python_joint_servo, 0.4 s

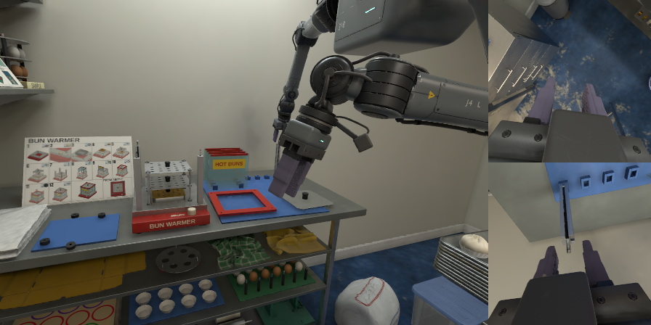R joints 40 97 -125 74 0 1 -17, 51 -817 246, 7 -34 -94, 98 21 -1, 38. L joints -33 4 3 137 -36 -82 -9, 296 224 318, 34 0 -94, -67 -70 -25, 42. Torso joints 775. Base. Camera 429 677 482, -12 -96 -25, -99 11 5
right.servo_j([0.697, 1.686, -2.181, 1.293, 0.007, 0.021, -0.296])
right.gripper.move(0.038)
left.servo_j([-0.580, 0.074, 0.052, 2.384, -0.627, -1.429, -0.153])
left.gripper.move(0.042)
torso.move(0.775)
base.move(0.000, 0.000, 0.000)

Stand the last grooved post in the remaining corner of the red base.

right.servo_j([0.634, 1.547, -2.264, 1.178, 0.118, 0.018, -0.167])
right.gripper.move(0.000)
